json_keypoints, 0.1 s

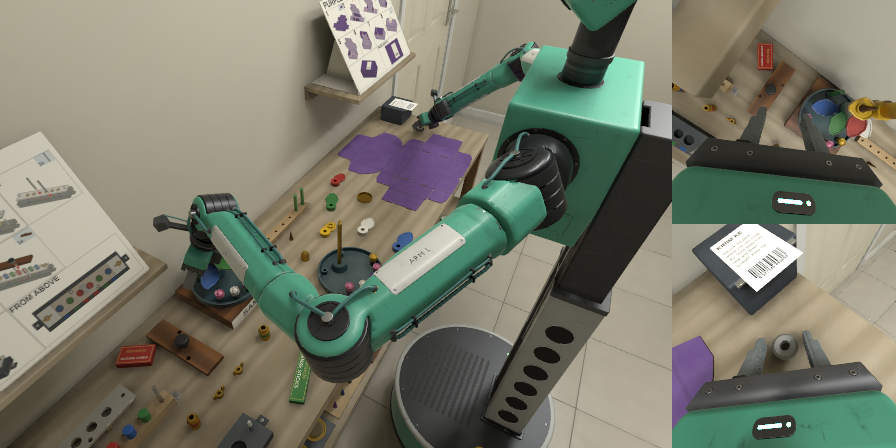R 586 -770 30, 57 -42 -71, -59 -81 0, 54. L 661 510 256, 38 18 -91, 42 -91 0, 51. Base. Camera 72 889 975, 37 -64 -67, -87 -50 0
{"right": {"points": [517.1, -719.5, 114.3, 607.6, -739.9, 29.7, 564.0, -799.6, 29.7]}, "left": {"points": [615.4, 488.0, 364.4, 676.3, 477.8, 255.6, 646.3, 541.8, 255.8]}, "base": [0.0, 0.0, 0.000]}

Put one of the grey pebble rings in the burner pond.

{"right": {"points": [518.0, -719.5, 103.2, 608.4, -740.1, 18.6, 564.8, -799.7, 18.7]}, "left": {"points": [615.0, 488.1, 364.6, 675.9, 477.9, 255.8, 645.9, 541.9, 256.0]}, "base": [0.0, 0.1, 0.000]}
